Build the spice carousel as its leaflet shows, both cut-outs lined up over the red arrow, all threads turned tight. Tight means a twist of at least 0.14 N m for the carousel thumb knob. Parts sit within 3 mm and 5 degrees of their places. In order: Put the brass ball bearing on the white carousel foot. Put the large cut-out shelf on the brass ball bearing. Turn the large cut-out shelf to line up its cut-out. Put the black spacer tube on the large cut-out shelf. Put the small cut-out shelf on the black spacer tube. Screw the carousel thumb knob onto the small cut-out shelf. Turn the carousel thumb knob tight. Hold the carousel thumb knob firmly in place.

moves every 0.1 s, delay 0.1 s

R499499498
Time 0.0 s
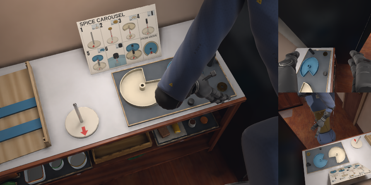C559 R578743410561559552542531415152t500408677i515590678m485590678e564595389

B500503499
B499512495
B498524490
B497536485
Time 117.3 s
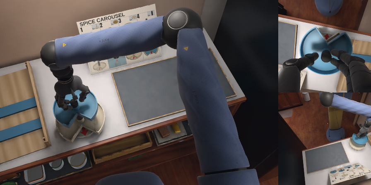C559 R432775403500600500420500440037t500470677i515529679m485529678e532647389

R498499500501448500500
R498499500500447500500
R497498499500447500500e487481491
R497498500500447500500
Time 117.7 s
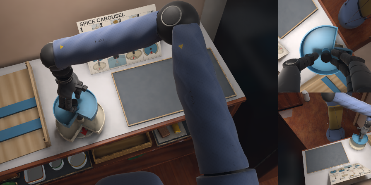C559 R431775403500600500474500403037t500470677i515529679m485529678e528641387

R497499498500447500500
R497499498500447500500e485481489
R497499498501446500500
R497499497500445501500e483479486
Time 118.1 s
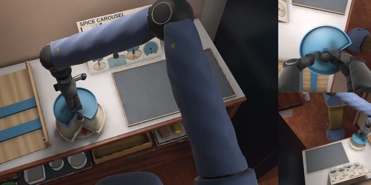C559 R431775403500600500549500413037t500470677i515529679m485529678e522631382

R498499497500445501500
R499498496500445500500
R499499496500445500500
R499499496500445500500e480482483
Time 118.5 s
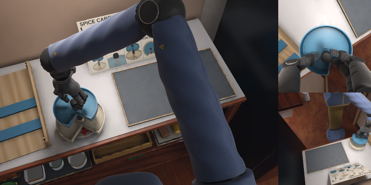C559 R430775402500600500599500484037t500470677i515529679m485529678e513620374

R499499497500444501500e479482482
R500499496500444501500
R501499496500444500500
R502499497500445500500
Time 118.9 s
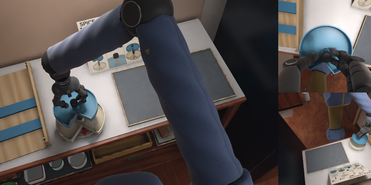C559 R430775402500600500585500553037t500470677i515529679m485529678e507613367

R501499497500461500500
R500498498500483501500
hold
R500499500
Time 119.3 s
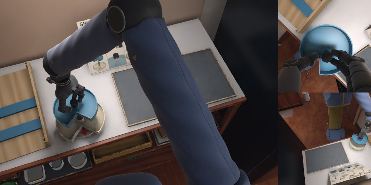C559 R430775401500600500544500590037t500470677i515530679m485529678e501609362

hold
hold
Rt500506500i500494500m500495500
hold
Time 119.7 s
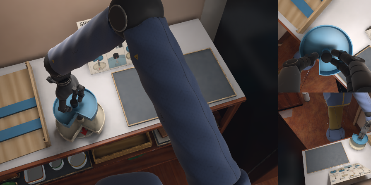C559 R430775401500600500545500590035t500471677i515528679m485528678e501609362

Rt500506500i500494500m500499500
Rt500506500i500500499m500501500
Rt500506500
Rt500506500
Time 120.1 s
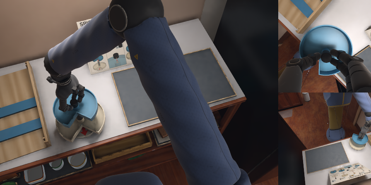C559 R430775401500600500545500589027t500478677i515527679m485528678e501609362

Rt500503499i500493499m500496499
Rt500505497i500489498m500492498
R500499499500505499500t500506496i500489497m500491497
R499499499500517500500t500507497m500492498e518518520
R498498499500530500500t500509496i500490497e532529533
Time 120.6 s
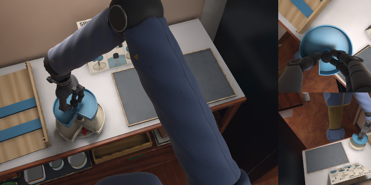C559 R430775401500600500549500587024t500479676i515525678m485526678e504611365

R499497500500544500500t500510496i500489497m500492498
R499498501500552500500m500491498
R498497501500556500500t500511496m500492498
R498497501500556500500
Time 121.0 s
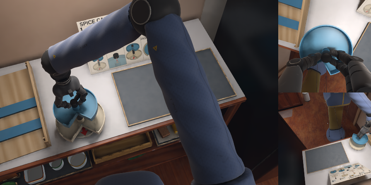C559 R430775402500600500592500539023t500479676i515525678m485525678e515621376

R499498501500555499500
R500497501500555499500e512524514
R500497501500555500500
R501497501500556500500
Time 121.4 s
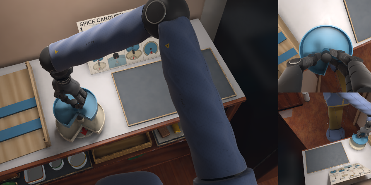C559 R430775403500600500596500471023t500479676i515525678m485525678e520629381

R501497500500555500500e512525512
R501497500500554499500
R502497499500553499500
R502497499500553500500e509523509
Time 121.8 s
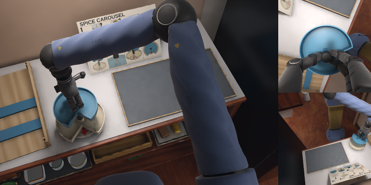C559 R431776403500600500536500407023t500479676i515525678m485525678e528642387

R502497499500550500500
R501497498500547500500e504512504
R501497498500544499500
R501497497500546499500e504515504
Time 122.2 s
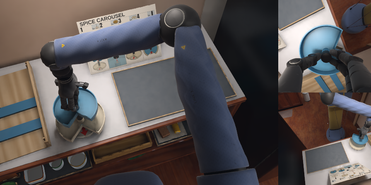C559 R431776403499600500474500403023t500479676i515525678m485525678e531646389

R501497497500549500500
R501496497500550500500e506519505
R500496497500550500500e504518504
R500497497500550500500e504519504
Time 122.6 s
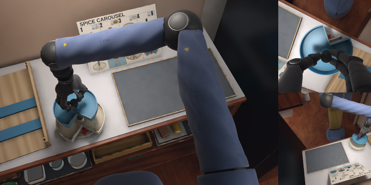C559 R432776403500600500414500450023t500479676i515525679m485525678e534655391

R499497496500551500500
R499496497500551500500
R498496497499551500500e500516502
R498497497499551500500
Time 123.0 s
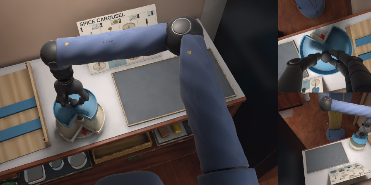C559 R432776402500600500402500521023t500479676i515525679m485525678e536663393

R497496497500551500500
R497496498500551500500
R497497498500543500500e500511501
R498497498500524500500
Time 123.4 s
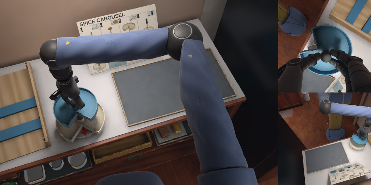C559 R432776401500600500441500581023t500479677i515524678m485525678e537669393

hold
hold
R499497499500498500500t500510496i500492497m500494498
R499497498500495500500t500504498i500497499m500498499e499489499
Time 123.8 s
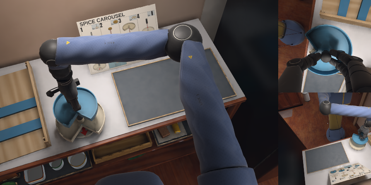C559 R431776401500600500452500588023t500479677i515524678m485525678e536669393

R500497499501487500500t500499500i500501500m500501500e497483498
R500497499501476500500t500498500i500502500m500502500
R501498499500464500500t500497500i500503500m500503500
R501498500500454500500t500496500i500504500m500504500
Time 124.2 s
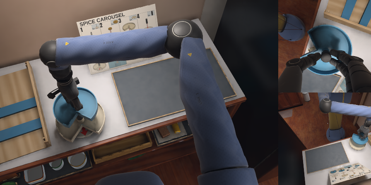C559 R432775401500600501432499573027t500476677i515526679m485526678e536663393

R501499501500450500500t500494500m500505500
R500499501500450500500t500495500i500502500m500502500
R500499501500449499500m500499500e493482496
R499499501500449499500
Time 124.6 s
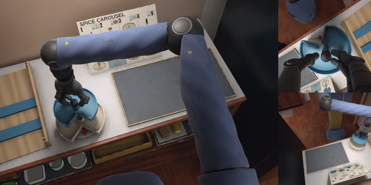C559 R432775402500600500402500519037t500471677i515529679m485531678e535659392

R499499501501449500500m500499500
R498500500500450500500e493483495
R498499501500450500500
R498498500500448500500i500499499
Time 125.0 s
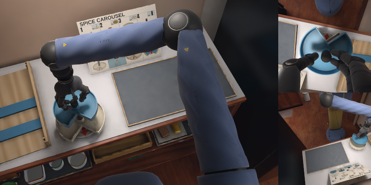C559 R432776403500600500414500448037t500470677i515530679m485529678e533651390

R498498500500447500500e490480493
R497499500500447500500
R496499499500447500500
R497499499500447501500e488481491
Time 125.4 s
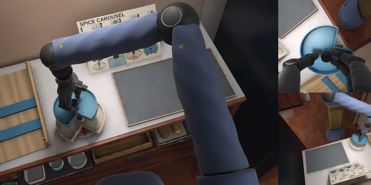C559 R431775403500600500474500403037t500470677i515528678m485529678e528642387

R497498498500447501500
R497499498501447500500
R497499497501447500500e484481488
R497499497500445500500
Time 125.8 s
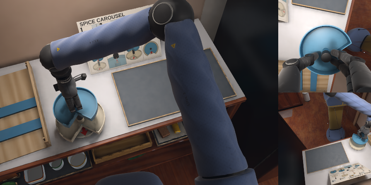C559 R430775403500600500557500418037t500470677i515528678m485529678e521630381

R498499496500445500500e483480486
R498499496500445501500e482480485
R499498496500444501500
R500499496500444500500
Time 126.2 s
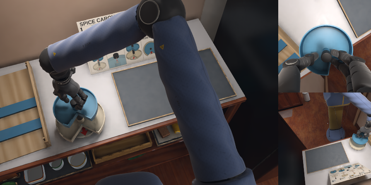C559 R429775402500600500599500484037t500470677i515529678m485529678e514620374

R500499496500445500500
R500499496500445500500e479483482
R501499497500444500500e478483481
R501499496500445501500
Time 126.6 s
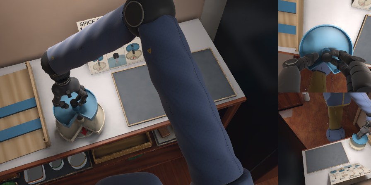C559 R430775401501600500579499561037t500470677i515529678m485529678e505612366

R501499497500461501500
R501499498500483500500
Ri500499500
hold
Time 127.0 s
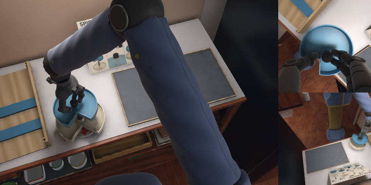C559 R430775401500600501544499590037t500470677i515530678m485529678e502609363

Rt500503500i500500501m500498500
Rt500505500i500501500m500495500
Rt500505500
Rt500505500m500501500
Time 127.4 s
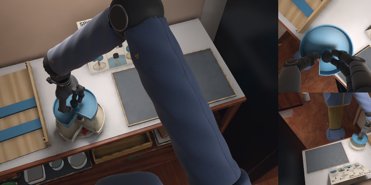C559 R430775401500600501544499590033t500473677i515530678m485528678e502609363

Rt500505500m500501500
Rt500505500
Rt500505500
Rt500505500
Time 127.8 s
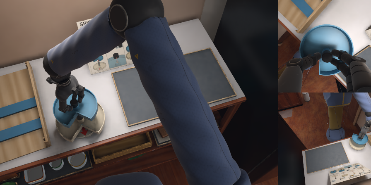C559 R430775401500600500544500590027t500480677i515531678m485529679e502609363

Rt500501499i500499500m500498499
Rt500504498i500496499m500494498
Rt500508497i500493499m500491498
Rt500510496i500492498m500490498
R499498499500501500500t500510496m500491498
R499498499500510500500t500511496i500493498m500491498e512513514
R498498500500523500500e528526529
R498498501500538500500i500492498m500490497
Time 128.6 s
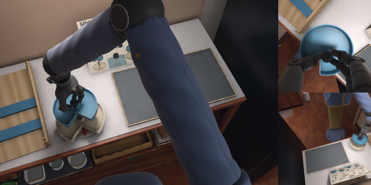C559 R430775401500600500553499585024t500482676i515529678m485528678e507614368

R499498502500549500500
R498498502500554500500
R499498502500556500500
R500497502501556500500
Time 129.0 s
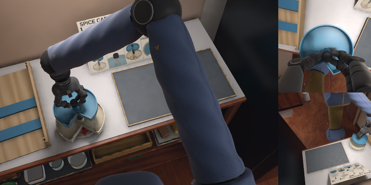C559 R429776402500600500595500530024t500481676i515528678m485527678e516624377

R500497502501556499500
R501497502500555499500
R501498501500555500500
R502497501500555500500e513525512
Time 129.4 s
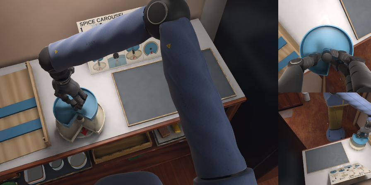C559 R429776403500600500592500461024t500481677i515528678m485526678e522632382

R503497500500554500500
R503497500500554500500
R503497499500553499500e509523509
R503497498500552499500
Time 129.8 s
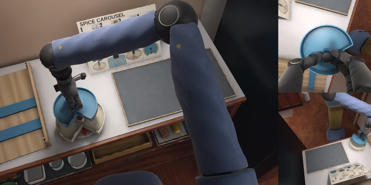C559 R430776404499600500527501404024t500481677i515527678m485526678e529644388

R502497497500549500500e504512504
R502497497500545500500
R502497497499544500500e504514504
R501497496499547500500t500513495i500494498m500492498
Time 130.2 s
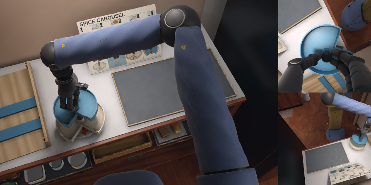C559 R432776404500600501459501409024t500481677i515527678m485526678e532649390

R501497496500550500500
R500497495500550500500e504518504
R500497495499550500500
R499497495499550500500
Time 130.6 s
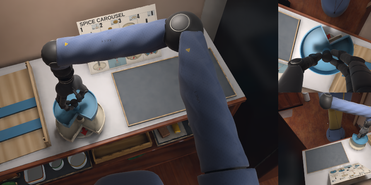C559 R433776403500600501409500458024t500481677i515528678m485527678e535657392

R498497495500551500500
R497497495500551500500e499517502
R496497496500551500500e500516502
R496498497500551500500e500518502
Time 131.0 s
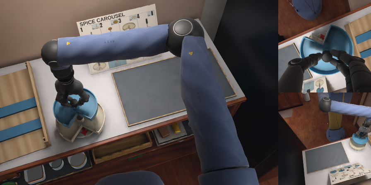C559 R433776401500600501405500530023t500482676i515527677m485527678e536664393

R496498497500551500500e499516501
R495499497500550500500e499516501
R495499498500535501500e500514501
R496500499500515500500e498505500
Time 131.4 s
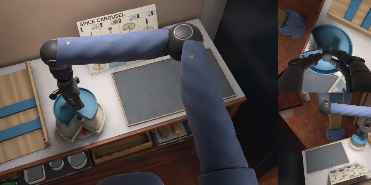C559 R432775401500600500447500585022t500481677i515527677m485526678e537670394

Re498502500
hold
R496500499500501500500
R496500499500511501500e498489499
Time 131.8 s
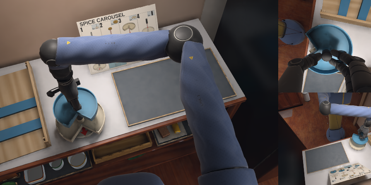C559 R432775401501600500452500588022t500481677i515527677m485524678e536670393

R495500498500524501500e496483498
R495500499500527500500e498502500
R496500500500519500500e503532503
Rt500512495i500497500e502531502
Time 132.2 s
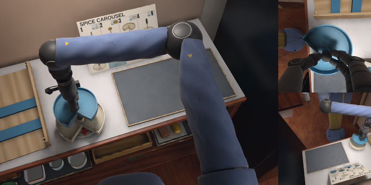C559 R431775400500600500476500597022t500481677i515526677m485526678e535667393

hold
R498500501
hold
hold
R498500501500499500500t500507498i500499500m500497499e500496500
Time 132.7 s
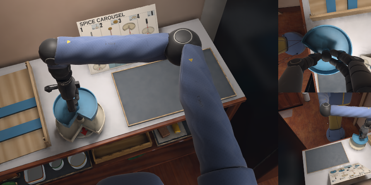C559 R431775400500600500483500599023t500480677i515525677m485525678e536674394

R498500501500496500500t500500501i500499500m500499500e500490500
R498500500501486500500t500499500i500502500m500502500e496477498
R498501500501475500500t500498499i500503500m500503500e494464496
R499501500500463500500t500498499i500505500m500505500e495469496
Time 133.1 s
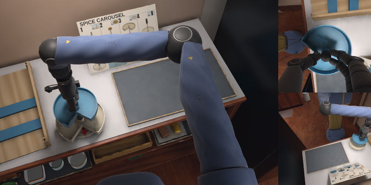C559 R431775401500600500470500595026t500477677i515526677m485526678e535665393

R501499501500454500500t500491499i500506500m500506500
R501499501500450501500t500491499i500503500m500502500e498482497
R500500501500449501500i500500501
R500499500501449500500t500498500
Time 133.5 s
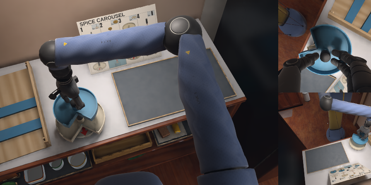C559 R431776402500600500419500558040t500468676i515531677m485531678e534656391

R499498500501449500500t500501500e492481495
R499499500500449500500
R499499500500451500500
R499499500500455500500
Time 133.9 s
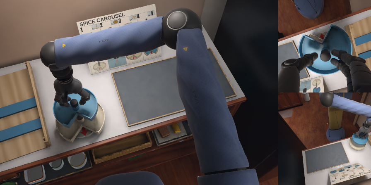C559 R431776402500600500401500488040t500468676i515530678m485530678e531648389

R499498501500456500500
R499499500500453500500
R497499500501450501500
R497499499501448500500
